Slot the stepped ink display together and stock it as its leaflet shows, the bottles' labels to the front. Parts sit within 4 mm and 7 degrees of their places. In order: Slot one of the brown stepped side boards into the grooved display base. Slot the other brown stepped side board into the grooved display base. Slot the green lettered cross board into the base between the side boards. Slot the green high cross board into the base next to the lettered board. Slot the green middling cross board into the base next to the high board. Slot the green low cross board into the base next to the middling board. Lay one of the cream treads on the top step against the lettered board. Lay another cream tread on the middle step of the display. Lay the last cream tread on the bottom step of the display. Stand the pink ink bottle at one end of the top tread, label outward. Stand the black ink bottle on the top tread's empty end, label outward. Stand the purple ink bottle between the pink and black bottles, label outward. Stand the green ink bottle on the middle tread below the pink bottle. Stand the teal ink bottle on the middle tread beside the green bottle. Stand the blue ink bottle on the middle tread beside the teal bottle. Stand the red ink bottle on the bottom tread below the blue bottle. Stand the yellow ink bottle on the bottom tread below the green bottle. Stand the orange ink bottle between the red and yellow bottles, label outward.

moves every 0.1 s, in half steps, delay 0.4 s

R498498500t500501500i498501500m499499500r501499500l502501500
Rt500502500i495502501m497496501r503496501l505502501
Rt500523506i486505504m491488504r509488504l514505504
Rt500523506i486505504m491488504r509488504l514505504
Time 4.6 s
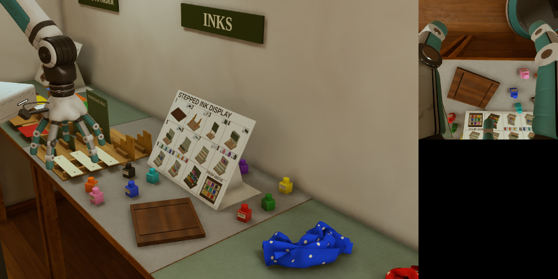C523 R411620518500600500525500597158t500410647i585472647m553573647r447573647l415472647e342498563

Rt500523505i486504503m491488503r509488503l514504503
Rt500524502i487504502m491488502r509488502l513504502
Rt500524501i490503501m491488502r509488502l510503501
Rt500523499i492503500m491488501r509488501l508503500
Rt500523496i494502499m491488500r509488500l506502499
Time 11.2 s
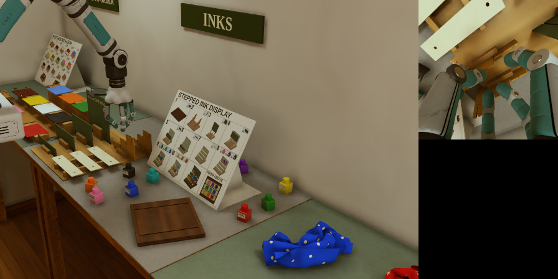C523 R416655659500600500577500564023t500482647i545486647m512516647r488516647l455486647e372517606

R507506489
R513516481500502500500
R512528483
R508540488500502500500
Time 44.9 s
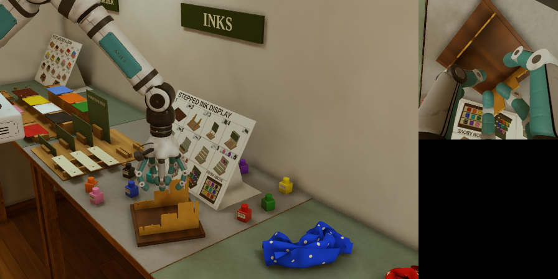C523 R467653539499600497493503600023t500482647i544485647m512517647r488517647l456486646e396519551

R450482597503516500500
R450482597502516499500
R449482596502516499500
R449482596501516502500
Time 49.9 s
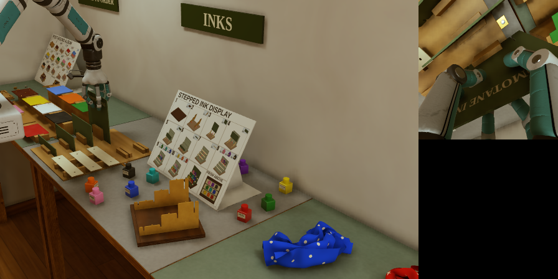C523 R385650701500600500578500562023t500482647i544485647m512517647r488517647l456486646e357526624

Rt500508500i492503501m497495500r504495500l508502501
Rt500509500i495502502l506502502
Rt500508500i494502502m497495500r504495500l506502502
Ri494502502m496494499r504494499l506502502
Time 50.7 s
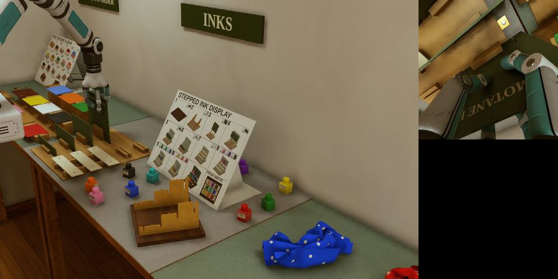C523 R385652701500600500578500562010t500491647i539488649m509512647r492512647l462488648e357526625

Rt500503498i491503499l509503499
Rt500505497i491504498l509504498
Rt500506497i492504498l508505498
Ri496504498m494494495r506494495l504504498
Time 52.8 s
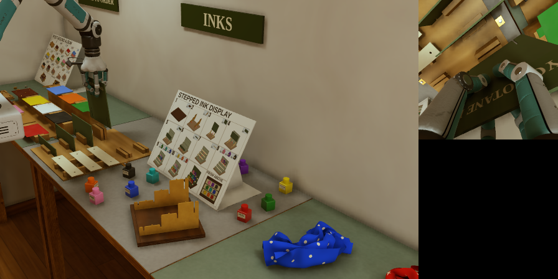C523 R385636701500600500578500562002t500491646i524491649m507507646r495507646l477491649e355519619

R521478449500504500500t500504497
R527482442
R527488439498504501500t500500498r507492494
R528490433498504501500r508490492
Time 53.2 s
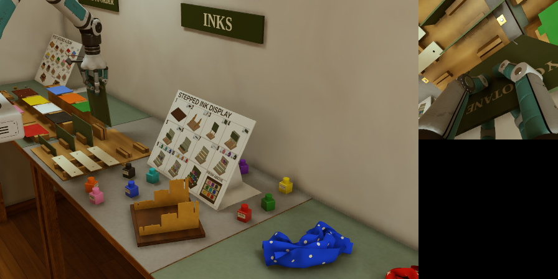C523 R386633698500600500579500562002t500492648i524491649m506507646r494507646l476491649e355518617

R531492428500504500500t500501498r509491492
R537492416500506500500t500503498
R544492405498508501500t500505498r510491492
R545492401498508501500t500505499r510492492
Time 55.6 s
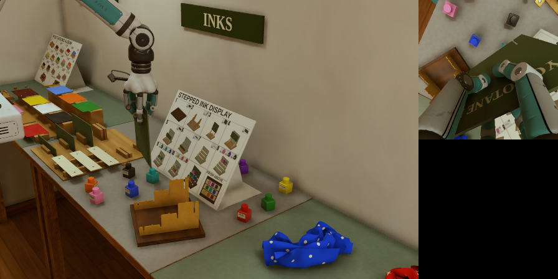C523 R449624588495600500593505537002t500491647i524491649m507507646r495506646l477491649e371501569

R566492420499508498500
R557492428500506500500
R549494437500504500500
R542496447497504500500
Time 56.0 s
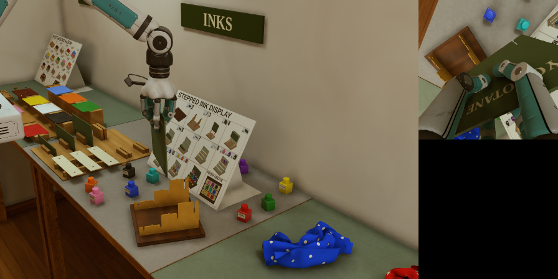C523 R463623573494600500594505534002t500491647i524491649m507507646r495506646l477491649e380506564

R539498453497504500500
R537502454500504500500
R534508457500504500500
R525516467
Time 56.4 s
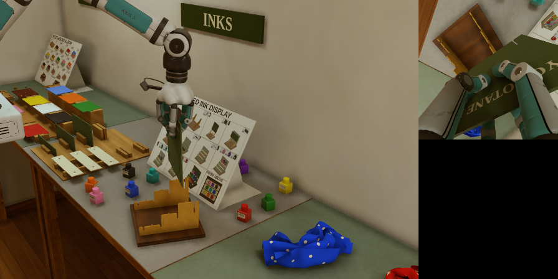C523 R477621555494600500596506529002t500491647i524491649m507507646r495506646l477491649e389512558

R513520481
R504512492
hold
hold
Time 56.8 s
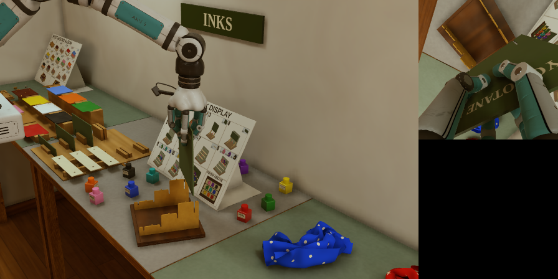C523 R486623546493600500596507526002t500491647i524491649m507507646r495506646l477491649e396519554

hold
hold
R497496503
R495496504
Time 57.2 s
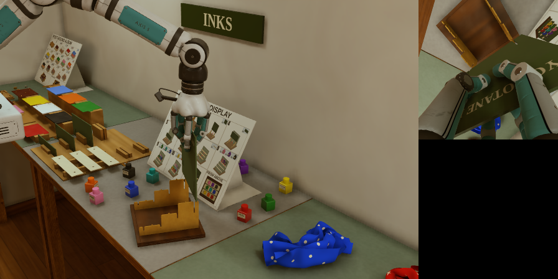C523 R487626544493600500596507526002t500491647i524491649m507507646r495506646l477491649e398521553

R495498504
hold
hold
R497506500
R496516498
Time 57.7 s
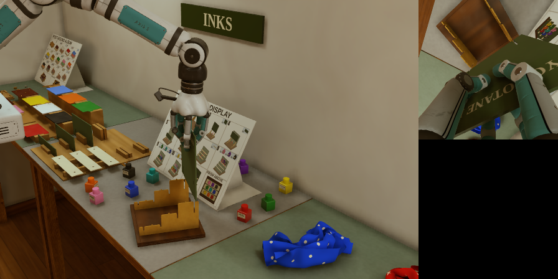C523 R487625545493600500596507526002t500491647i524491649m507507646r495506646l477491649e398521553

R496520498
R497520500
R497528500
R497534500
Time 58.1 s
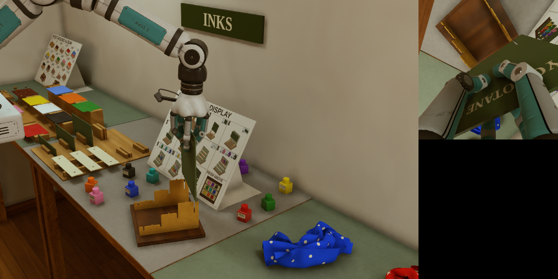C523 R487627545493600500596507526002t500491647i524491649m507507646r495506646l477491649e398521553

R497532500
R497526500
R497520500
R497514500
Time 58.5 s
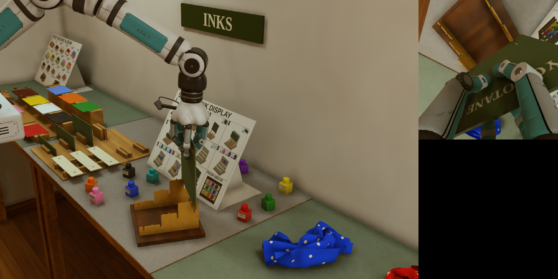C523 R487633545493600500596507526002t500491647i524491649m507507646r495506646l477491649e400523553

R496506501
hold
hold
R497498500
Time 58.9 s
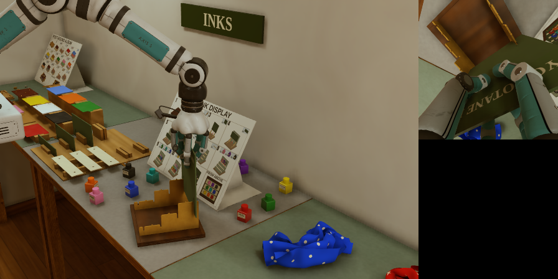C523 R487639544493600500596507526002t500491647i524491649m507507646r495506646l477491649e402526553

hold
R497506500
R497512500
R498520501
R498522501
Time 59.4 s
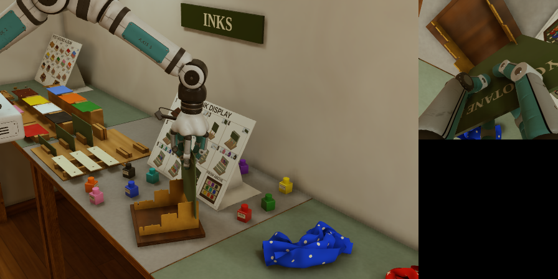C523 R486640545493600500596507526002t500491647i524491649m507507646r495506646l477491649e402526553

R496530501
R497534500
R497530500
R497520500
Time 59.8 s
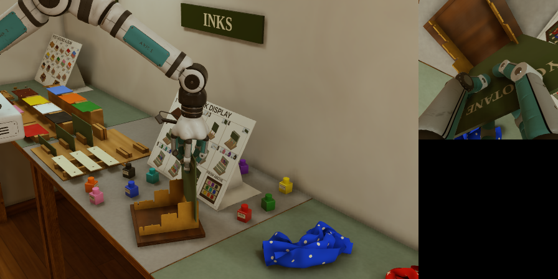C523 R487643545493600500596506526001t500491647i524491649m507507646r495506645l476491649e403527552

hold
R497500500
hold
hold
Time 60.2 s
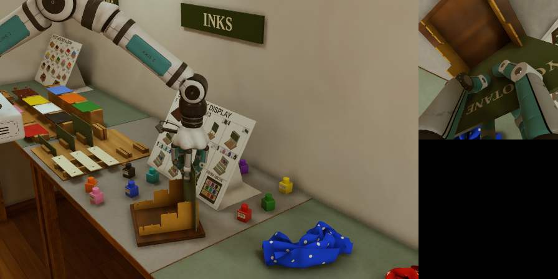C523 R487650545493600500596507526002t500491647i524491649m507507646r495506645l476491649e406531552

Rt500492500i506498500m502506501r496505501l494498500
Ri506498499l494498499
Rt500492499i506498499m502506500
Rt500493499i506498499m503505500r497505500l494498499
Rt500497500i507499499m503505500r497505500l493499499
Rt500499501i507499499r497505500l493499499
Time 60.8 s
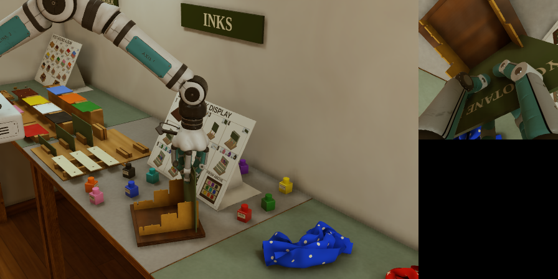C523 R487651545493600500596506526003t500490647i525491649m507507646r495507645l476491648e406531552

Rt500501501i507498499l492498500
Ri508498499l491498500
Ri508497500r499501501l491497500
Ri506498500l494498500
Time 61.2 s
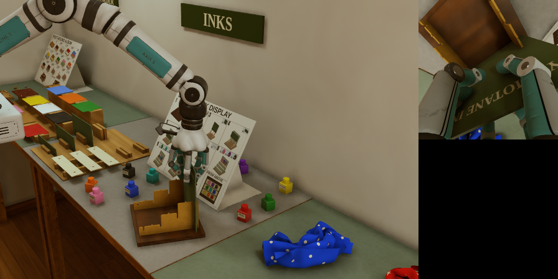C523 R487651545493600500596507526019t500481646i532489648m510514646r490513646l468489647e406531552

hold
hold
R497486500
R497470500
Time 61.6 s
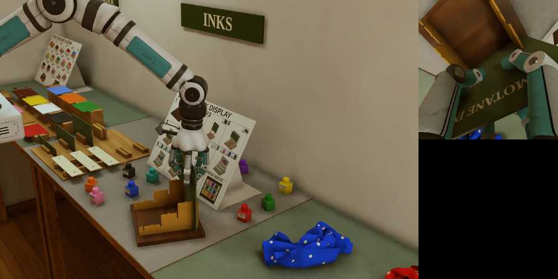C523 R487651545493600500596507526023t500481647i541487647m512516647r488516646l458487647e406531552

R497452500
R496440501
R497432500
R497434500
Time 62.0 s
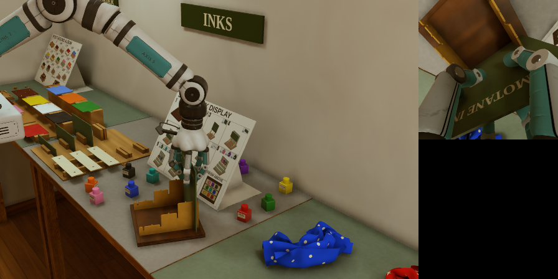C523 R487650545493600500596507526024t500482647i544485647m512516647r488517647l456485647e406531552

R497448500
R498464501
R498480501
hold
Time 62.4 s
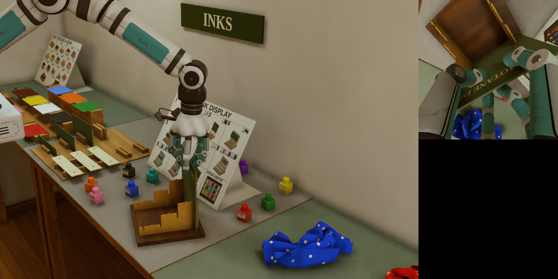C523 R486638544493600500596506526024t500482647i545485647m512516647r488517647l456485647e402525553

hold
Rt500490500i511497500m504505500r496505500l489497500
Rt500491499i514496501l486496501
Rt500478505i514496500m508511504r497505499l486496500
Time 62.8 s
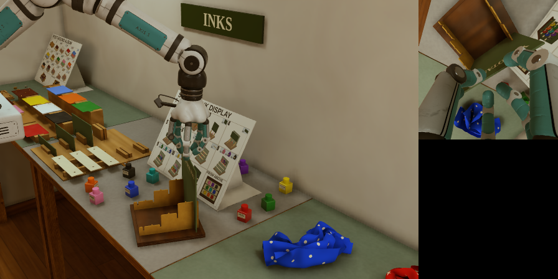C523 R487630545493600500596506526024t500482647i545485647m512516647r488517647l456485647e399522553

Rt500478504i514495499m508511504r497505499l488496500
Rt500478503i514495499m508511503r496506500l491497500
Rt500477501i514495498m509512503r495507501l493497500
Rt500477499i514496497m509512502r494508501l495498500
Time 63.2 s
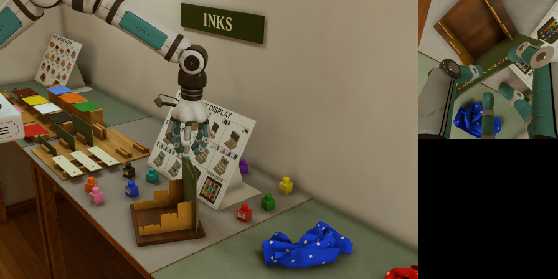C523 R487630545493600500596507526036t500473647i555482648m515520647r485520647l445482648e399522553

Rt500477498i514496497m509512502r494508501l495498501
Rt500477496i514496496m509512501r494508501
Rt500477494i513495495m509512500r494508500l496499500
Rt500478492i513495494m509512499r494508500l495498500
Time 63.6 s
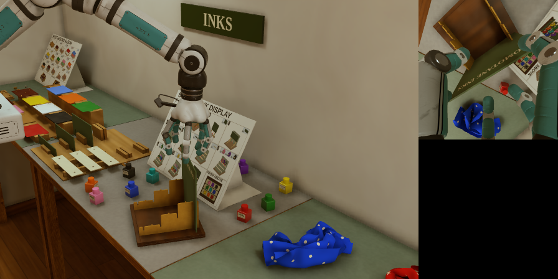C523 R487630545493600500596507526073t500443651i571477646m525535652r480527647l435479648e399522553

Rt500478490i512496494m509512498r494508500l495498500
R494496499t500479489i509497496m509512498r494508500l495499500
R484490500t500484490i507498497m509512497r496506499l495499500
R470482504t500488492i505498498m509512496r497504499l495499500
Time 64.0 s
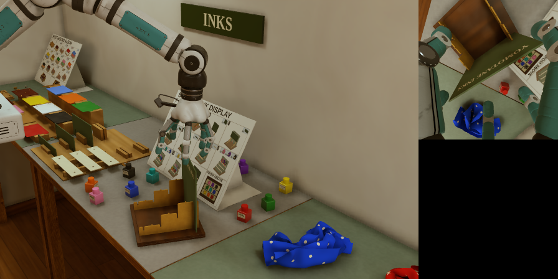C523 R487630545493600500596507526113t500413646i587472641m536549653r473537647l429477648e399522553

R445470512t500492494i505499498m507510496l495498500
R425464522500496500500t500494495i505499498m505507497l495498499
R415470541500492500500t500495495i505499497l495498498
R413482558501488502500t500498497i505498497
